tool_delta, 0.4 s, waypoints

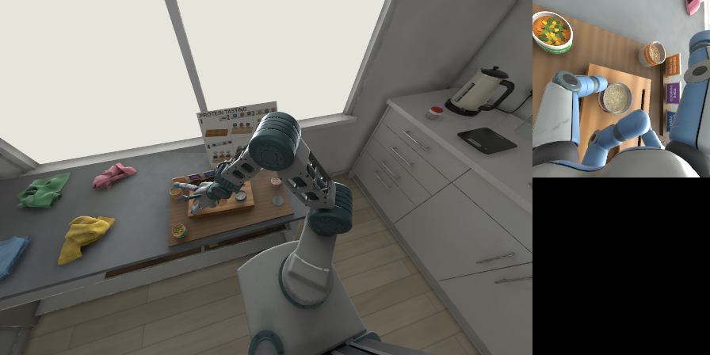R -297 687 405, -60 76 23, 33 -2 94, 63, tips 0 -41 158, 116 0 144, 0 41 158, 23 0 98. Base. Camera 767, 0 79 61, 100 0 0

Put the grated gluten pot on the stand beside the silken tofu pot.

R575513526500499502500t500500500i500500500m500501500r500500500 B500500500
